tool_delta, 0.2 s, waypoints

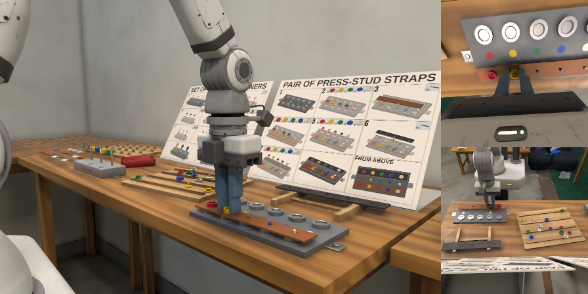R 12 178 582, 0 100 0, 68 0 -73, 18. Camera 212, 0 13 99, 100 2 0

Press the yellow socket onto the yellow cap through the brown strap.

R500500516499499499482
